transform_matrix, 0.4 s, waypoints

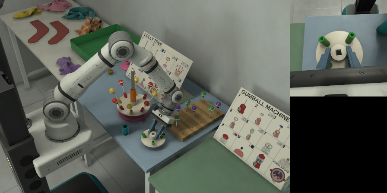R 405 -260 57, -57 -2 -82, -4 100 1, 35. Base. Camera -301 -1086 1191, 48 60 -64, 78 -62 0
matrix: -0.819 -0.045 -0.572 0.405 -0.040 0.999 -0.021 -0.260 0.573 0.005 -0.820 0.057; gripper: 0.035
base: 0.000 0.000 0.000

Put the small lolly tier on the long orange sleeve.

matrix: -0.817 0.011 -0.576 0.419 0.004 1.000 0.015 -0.192 0.576 0.010 -0.817 0.208; gripper: 0.027
